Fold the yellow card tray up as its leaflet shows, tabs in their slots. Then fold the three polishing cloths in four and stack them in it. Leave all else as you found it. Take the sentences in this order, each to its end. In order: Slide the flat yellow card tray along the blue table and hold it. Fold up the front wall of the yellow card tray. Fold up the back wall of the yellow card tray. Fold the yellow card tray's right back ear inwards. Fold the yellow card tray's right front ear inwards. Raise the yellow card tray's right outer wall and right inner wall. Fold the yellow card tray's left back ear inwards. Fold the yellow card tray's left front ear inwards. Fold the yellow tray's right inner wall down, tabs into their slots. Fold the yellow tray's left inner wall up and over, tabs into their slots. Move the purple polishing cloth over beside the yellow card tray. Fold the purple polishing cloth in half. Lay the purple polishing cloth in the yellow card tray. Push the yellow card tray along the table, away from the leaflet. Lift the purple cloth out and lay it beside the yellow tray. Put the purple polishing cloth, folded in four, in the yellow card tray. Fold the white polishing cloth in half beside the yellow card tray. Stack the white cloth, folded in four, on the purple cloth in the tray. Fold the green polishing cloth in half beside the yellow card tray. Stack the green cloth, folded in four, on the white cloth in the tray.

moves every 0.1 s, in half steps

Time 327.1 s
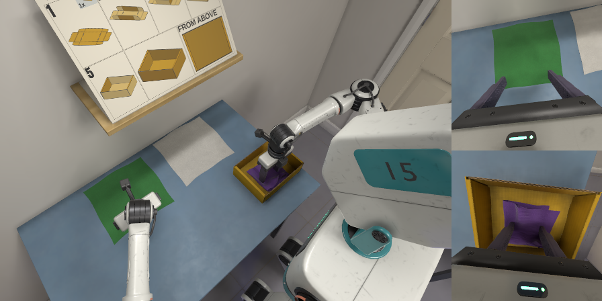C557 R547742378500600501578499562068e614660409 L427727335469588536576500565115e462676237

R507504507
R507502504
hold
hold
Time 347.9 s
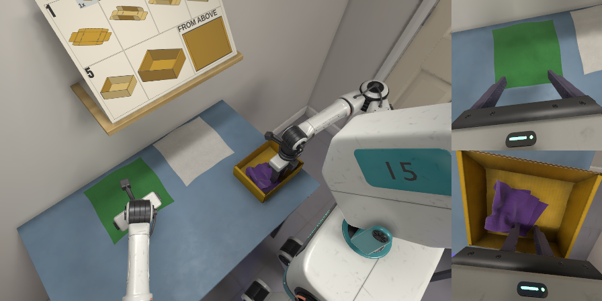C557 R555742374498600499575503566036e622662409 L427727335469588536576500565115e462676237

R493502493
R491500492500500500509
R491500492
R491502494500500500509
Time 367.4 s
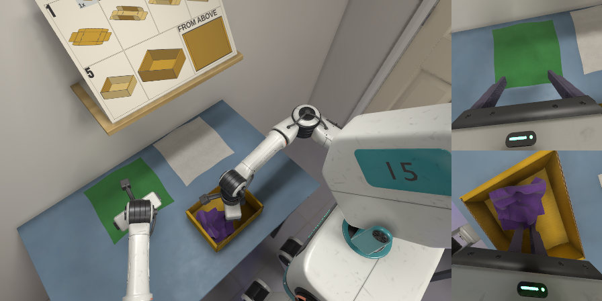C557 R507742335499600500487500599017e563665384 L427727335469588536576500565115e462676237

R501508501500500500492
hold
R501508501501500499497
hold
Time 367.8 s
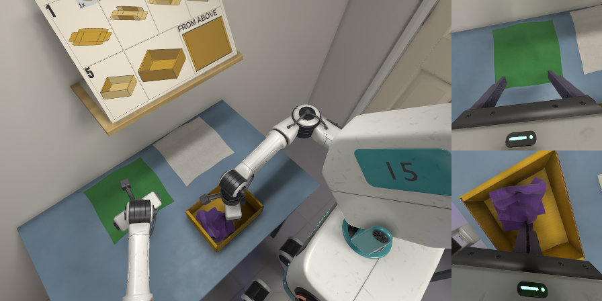C557 R507742335499600500487500599004e563665384 L427727335469588536576500565115e462676237

R501508499499500499497
hold
hold
R503508500501500499500
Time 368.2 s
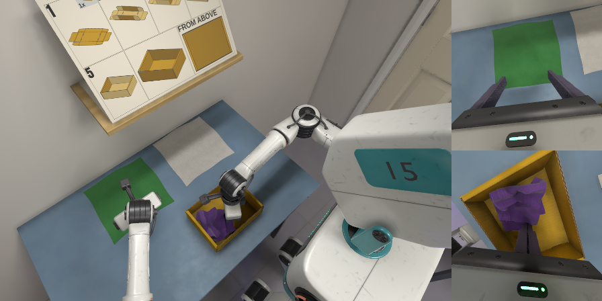C557 R507742335499600499487500599001e563665384 L427727335469588536576500565115e462676237

hold
hold
R500490497 L503496500501504501500
R499472496 L504490499504510501497
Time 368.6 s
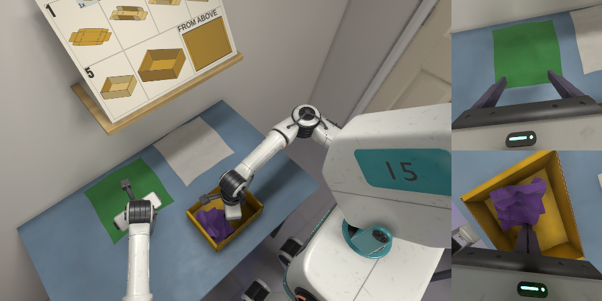C557 R507741335500600500487500599001e563664384 L427727335469588537577500564115e462676236

R496458496 L507486496507516498500
R494452494 L508486497510520498500
R494450494 L508486497510522498500
R494446494 L511484497511524500500
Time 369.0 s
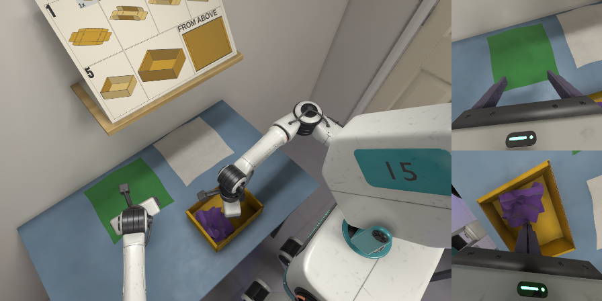C557 R506731334500600500487500599001e563659383 L429724334476585546585496552112e463676230

R494444494 L511482497513524498494
R494442494 L511482497513524498491
R496442499499498501500 L511482497511524500500
R497442500497494506500 L513482496511524500497
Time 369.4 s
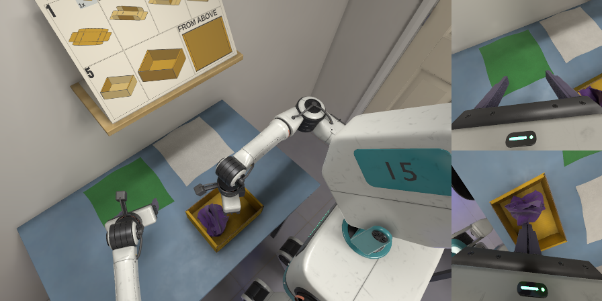C557 R505718333499600499486500599001e562653382 L432720333486581557593492535103e464676224

R499442501497488509500 L511480494513524498500
R499440501496486510500 L511482494511526497497
R499440504495486511500 L511482494510526498500
R501442504493484510500 L514482494511524500497
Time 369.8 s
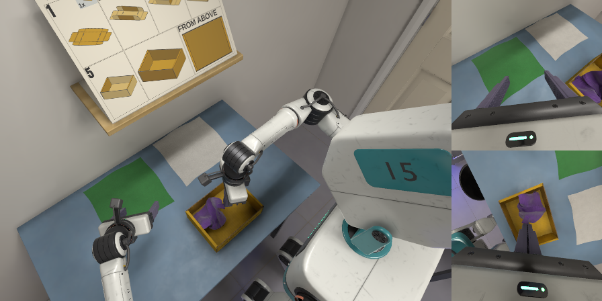C557 R504705333491600496477502597001e567648385 L434715332499575566598488516097e465676220

R500442503494484509500 L514482494511524500500
R500440503496486510500 L513482493513524498500
R500440506495486511500 L515482493513524498500
R501440504495484511500 L518482493510524498495
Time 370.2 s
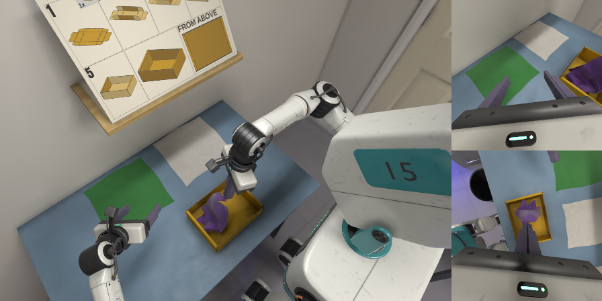C557 R505692334484598491466503594001e571644388 L437711330512569572599487496094e466677217

R500442503495486511500 L521480495511526500500
R500442503495486511500 L524482495511526500500
R501440504496484510500 L527484495510524498500
R501440504496484510500 L530480495511524497497
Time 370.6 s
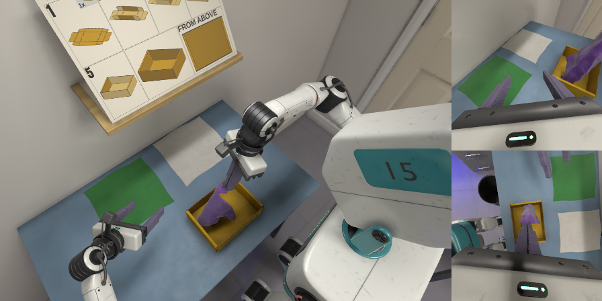C557 R505679335477596485455503589001e575640389 L443707329526563573596488477089e466678218

R501442504493486510500 L532480495513524498500
R503442506493486510500 L534482494511524500500
R506446508495486511500 L534484494511526500500
R509452514496486510500 L534482494513526498496
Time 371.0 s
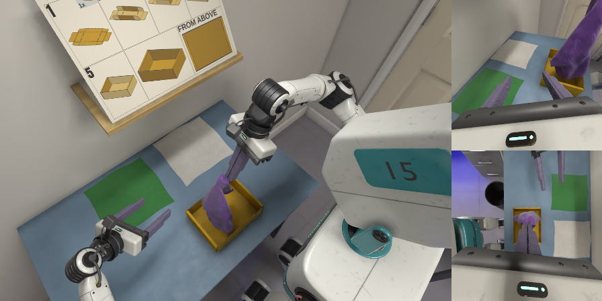C557 R506666336471593478445503583001e578638391 L450703328540556573590490458086e466679219

R513462521497488509500 L537482497511524497500
R519470527497492506500 L538482498510524498500
R525480535497496503500 L538484501511524500500
R529486542499498501500 L541486506511522500497
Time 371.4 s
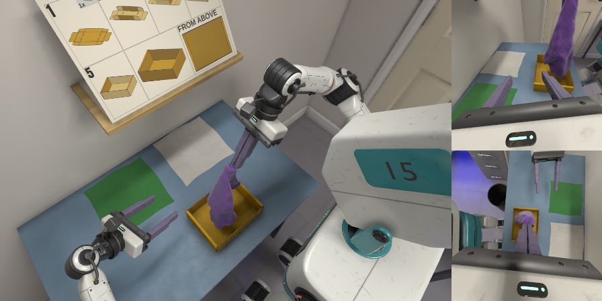C557 R510659342468591474439502580001e584638395 L458699327553549569581494441082e466681222

R532492545499498501500 L544490515507516498500
R533494546499496501500 L547492520503508500500
R535494547 L550494529501506499500
R535494547500498500500 L552496533
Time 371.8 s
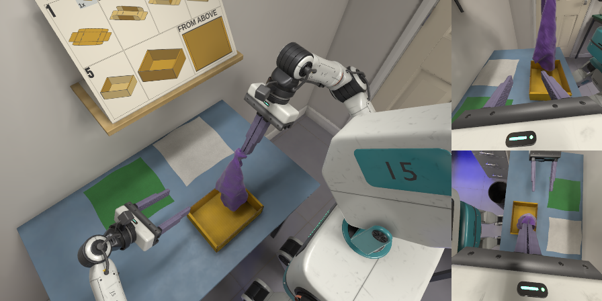C557 R517657352468591472438502578001e592641400 L468697332560546565575496434079e465683224

R535496547 L553498534503504500500e497502511
R535496547499498501500 L553498534503504500496e496498513
R535496547500496503500 L553496534503504500500e496502518
R535496547e546502513 L554496536503506500495e496510524
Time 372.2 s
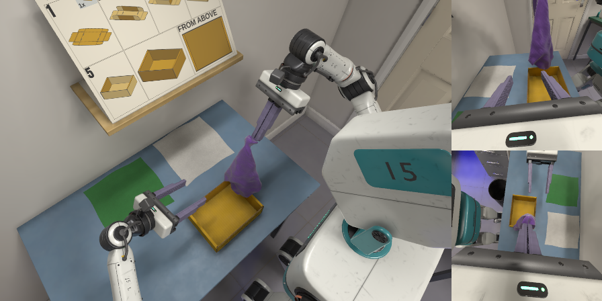C557 R525656363467590471437501577001e601644404 L480696340562545564573497432079e465683228

R535494547500498500500e545498510 L554498536503506500500
R533494549499498501500e541502509 L553496534503504500500
R533496549e544496506 L553496534503504500500
R535496547500498500500e545496505 L553496534503504500500
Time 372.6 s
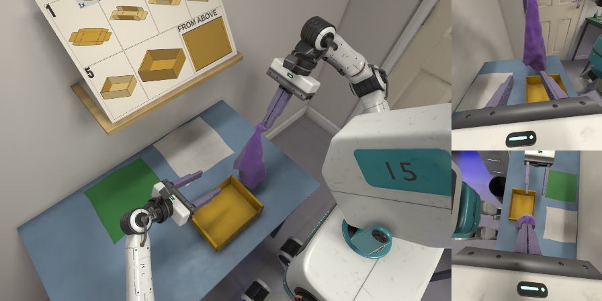C557 R532655374466589470435501576001e611643406 L492696347564544563570498429074e464685234

R533494543499496501500e537504505 L550498534503504500500
R530496543e530506504 L549498533501504499497
R528496541500498500500e530500501 L544498529501504499500
R526496536501498501500e531496499 L541496526503504500500
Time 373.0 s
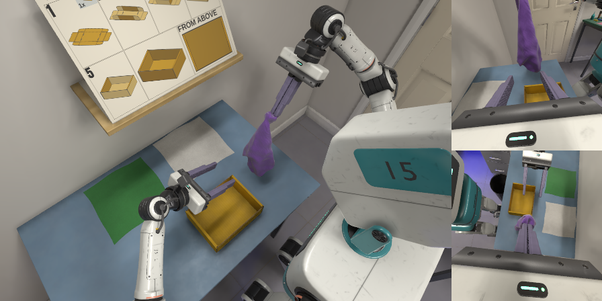C557 R539654383466589469434501575001e619644407 L503695355566543561568499427074e464686241

R523496531e525498500 L536498523
R519496527e518496498 L529498519500502500500
R510498515 L516500510500502500500
R503500506
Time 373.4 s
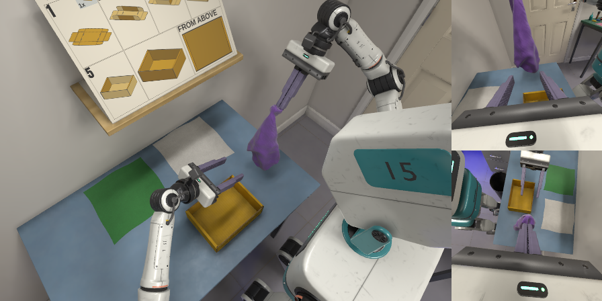C557 R543653389466589469433500575001e623643406 L509695359568543560567500425071e464687246

L500500500
hold
hold
hold
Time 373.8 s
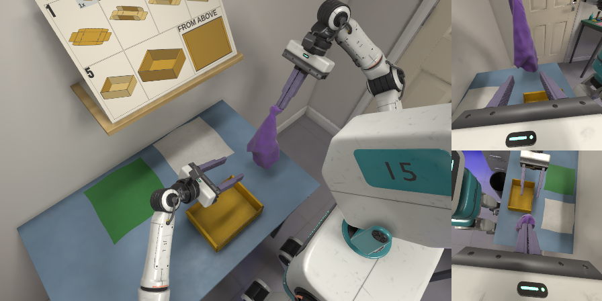C557 R543653389466589469434500575001e623643406 L509695359568543560567500425071e464687246

hold
hold
hold
hold
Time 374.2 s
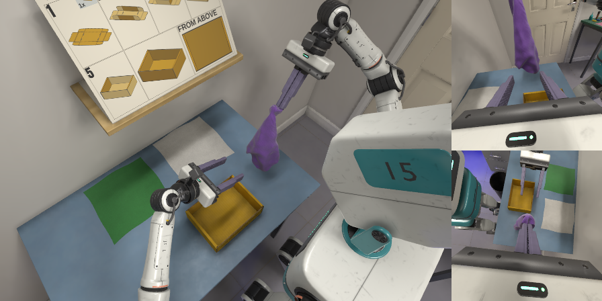C557 R543653389466589469434500575001e623643406 L509695359568543560567500425071e464687246

hold
hold
hold
hold
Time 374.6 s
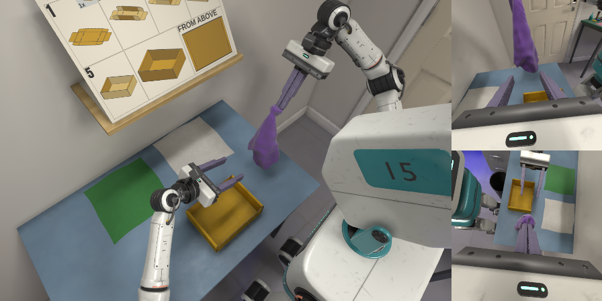C557 R543653389466589469434500575001e623643406 L509695359568543560567500425071e464687246

hold
R500500500499498501500
hold
hold
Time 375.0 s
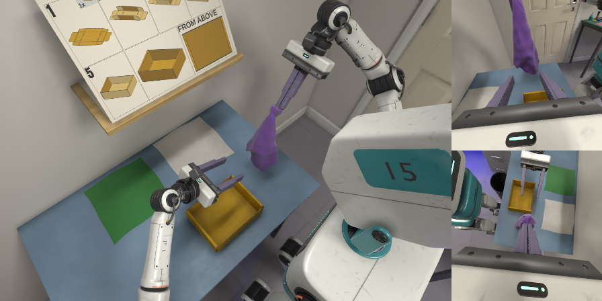C557 R543653389465588469433500574001e623643406 L509695359568543560567500425071e464687246

hold
hold
hold
hold
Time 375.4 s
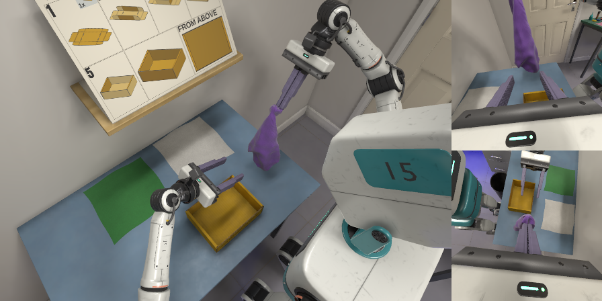C557 R543653389465588469433500574001e623643406 L509695359568543560567500425071e464687246

hold
hold
hold
hold
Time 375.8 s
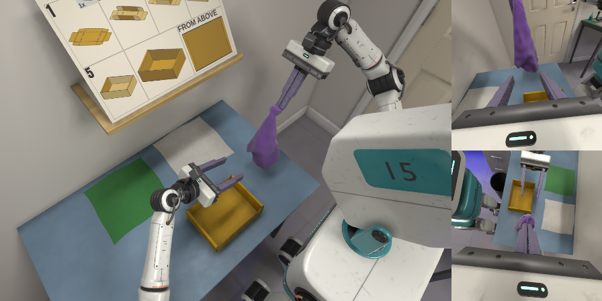C557 R543653389465588469433500574001e623643406 L509695359568543560567500425071e464687246

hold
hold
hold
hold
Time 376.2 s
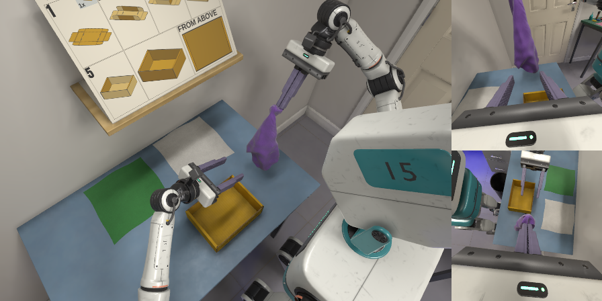C557 R543653389465588469433500574001e623643406 L509695359568543560567500425071e464687246

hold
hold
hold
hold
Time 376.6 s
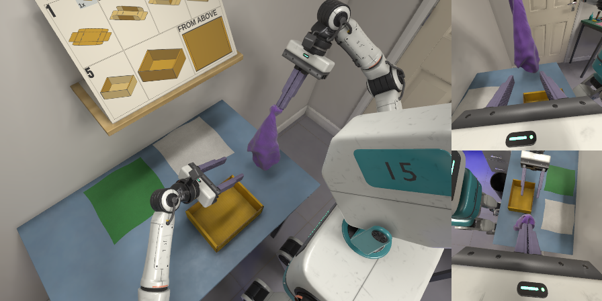C557 R543653389465588469433500574001e623643406 L509695359568543560567500425071e464687246

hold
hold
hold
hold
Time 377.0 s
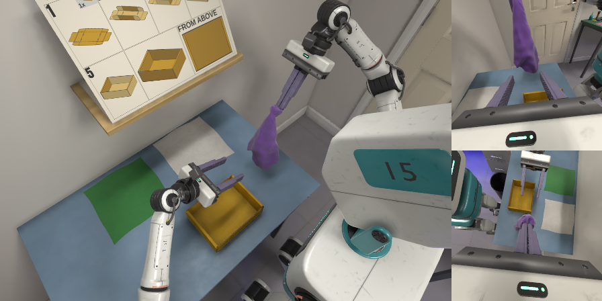C557 R543653389465588469433500574001e623643406 L509695359568543560567500425071e464687246

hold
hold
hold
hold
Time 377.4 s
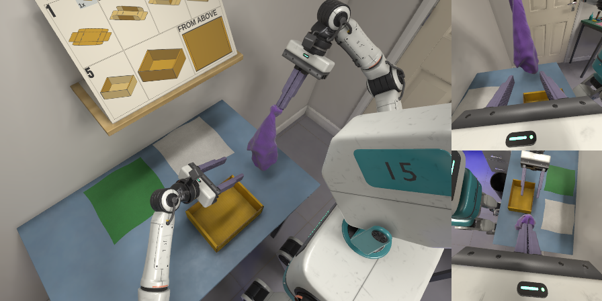C557 R543653389465588469433500574001e623643406 L509695359568543560567500425071e464687246

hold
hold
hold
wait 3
R500500500499502499500
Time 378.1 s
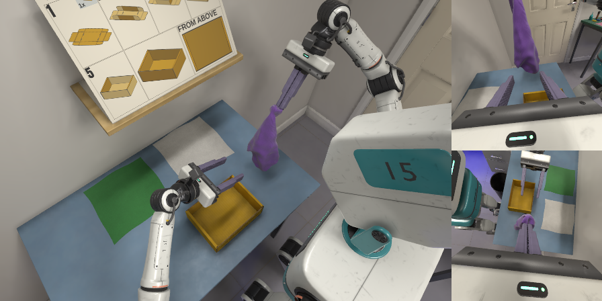C557 R543653389465588469433500574001e623643406 L509695359568543560567500425071e464687246

R500500500496510496500
R500500500493518493500
R500500500490530490500
R500500500486540486500
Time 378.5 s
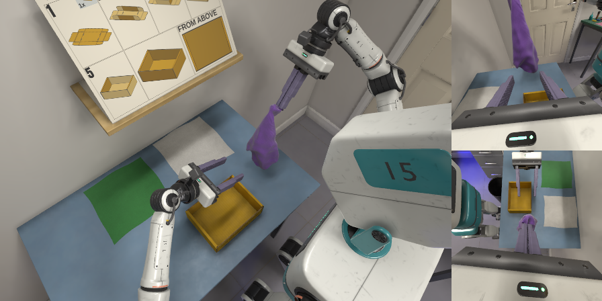C557 R543653389465589469448509585001e623643406 L509695359568543560567500425071e464687246

R501500499483546483500
R500500500480550483500
R500500500478554482500
R500500500480554481500
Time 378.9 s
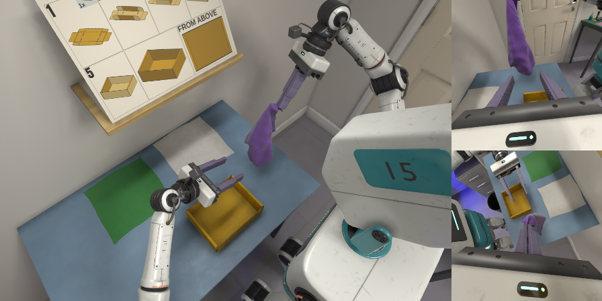C557 R543654389465588469486528595001e624642406 L509695359568543560567500425071e464687246

R500500500480552481500
R500500500478552482500
R500498500478554482500
R500498500480554481500
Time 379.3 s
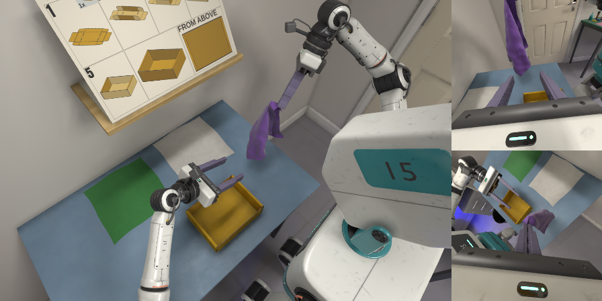C557 R543653389465588469529542586001e625640405 L509695359568543560567500425071e464687246

R500500500480554481500
R500500500480554481500e510488496
R500500500480552481500
R500500500480552481500
